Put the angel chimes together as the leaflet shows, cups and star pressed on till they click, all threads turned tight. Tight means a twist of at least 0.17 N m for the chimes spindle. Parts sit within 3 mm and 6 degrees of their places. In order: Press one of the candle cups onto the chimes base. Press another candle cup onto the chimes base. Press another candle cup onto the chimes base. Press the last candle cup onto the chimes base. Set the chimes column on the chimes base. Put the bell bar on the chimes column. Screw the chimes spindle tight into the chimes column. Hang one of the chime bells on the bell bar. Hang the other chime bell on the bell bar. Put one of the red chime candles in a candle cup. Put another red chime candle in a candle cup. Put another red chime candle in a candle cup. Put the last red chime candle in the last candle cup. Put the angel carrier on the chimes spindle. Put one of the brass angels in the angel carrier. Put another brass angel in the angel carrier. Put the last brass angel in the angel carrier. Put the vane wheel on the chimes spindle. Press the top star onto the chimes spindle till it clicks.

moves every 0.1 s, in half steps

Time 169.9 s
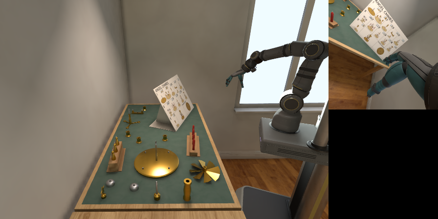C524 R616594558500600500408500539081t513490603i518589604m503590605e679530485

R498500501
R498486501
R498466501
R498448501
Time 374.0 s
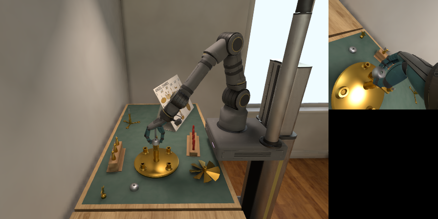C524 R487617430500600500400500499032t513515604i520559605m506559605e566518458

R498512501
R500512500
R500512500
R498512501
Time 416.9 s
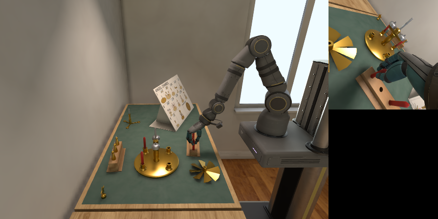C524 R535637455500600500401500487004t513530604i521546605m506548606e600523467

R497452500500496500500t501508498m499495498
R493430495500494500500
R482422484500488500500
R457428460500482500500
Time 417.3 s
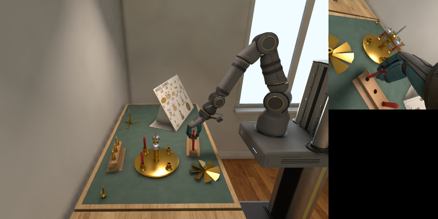C524 R534627454500600500401500484004t513530605i521546605m505548606e608519467

R434444438500478500500
R416460419500474500500
R408474410500474500500
R407480408500472500500
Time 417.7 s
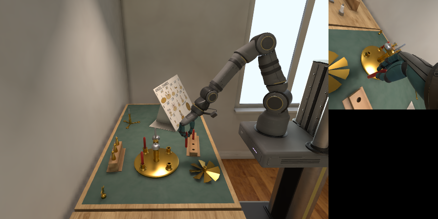C524 R522619443500600500404500471004t513530605i521546605m505548606e604521469

R409484411500474500500t500509497
R414484418500476500500t501510497m500494498
R426492429498478501500t501511496m500494497
R441506440498482501500t501510497
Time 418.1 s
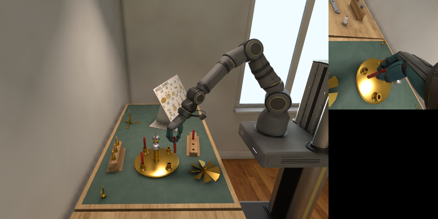C524 R508617429501600501410501457004t513530605i521546605m505548606e591528468

R457520457498486501500t501511496i498495499
R474530475498488501500
R487528490
R496518498t500509497i499495498
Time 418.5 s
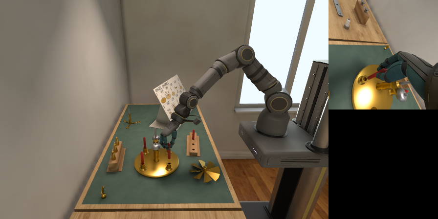C524 R502621423501600500413500451004t513531604i520547606m506548606e584534468

Rt500508498i499496498m499495498
R501502502
hold
Rm500495498
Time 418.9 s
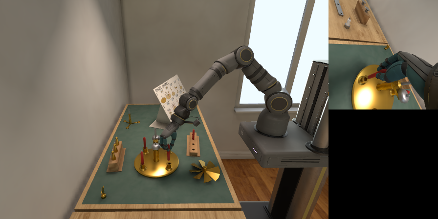C524 R502622423500600500413500450004t513530605i520547605m505547606e584534468

hold
hold
hold
hold
R501504502503500500500
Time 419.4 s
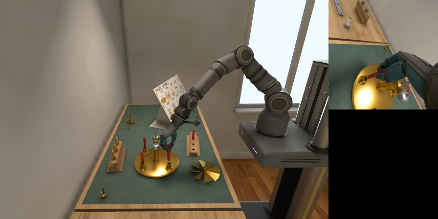C524 R502622423500600500413500450004t513530605i520547605m505547606e584534468

R501510502
R501518502
R501522502
R500522500
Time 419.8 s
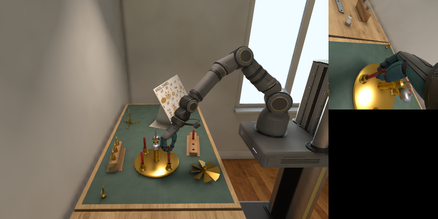C524 R503625423500600501413500450004t513530605i520547605m505547606e583535467

R500520500
R500518500
R501516502
hold
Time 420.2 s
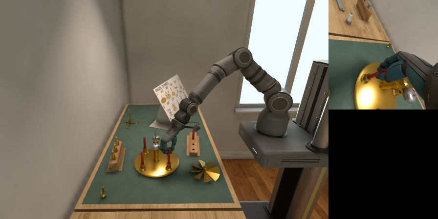C524 R503628423500600501413500450004t513530605i520547605m505547606e582536466

hold
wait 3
R498508501
R498514501t500507498i500498499m500496498
R498520501t500502500i500499500m500499500
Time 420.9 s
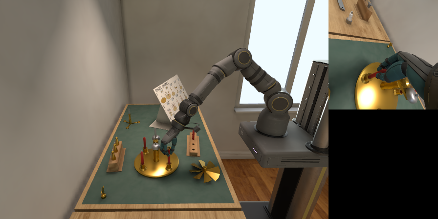C524 R503629423500600501413500450004t513530605i520547605m505548606e581537466

R500516503t500499500i500501500m500501500
Rt500499500m500501500
Rt500498500i500502500m500502500
Rt500498500i500503500m500502500
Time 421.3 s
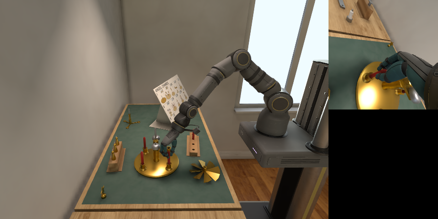C524 R503631423500600501413500450008t513528605i520548605m505549606e580537466

R500500500t500495500i500506500m500506500
Rt500494499i500507500m500507499
hold
R500490500
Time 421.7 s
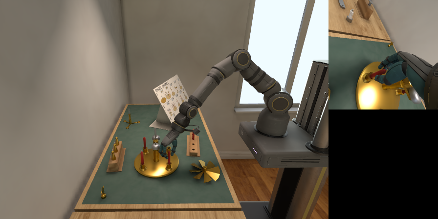C524 R503632423500600501413500450020t513523604i520555605m505556605e580537466

R500470500t500499500
R504444505t500499500i500502500m500501500
R509418514500504500500
R523418538500510500500
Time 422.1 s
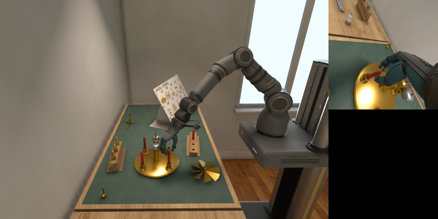C524 R503625424500600501413500451023t513522604i520557605m505557605e583534467

R543440571500516500500
R560472601500520500500
R572494619500522500500
R576506624499522498500
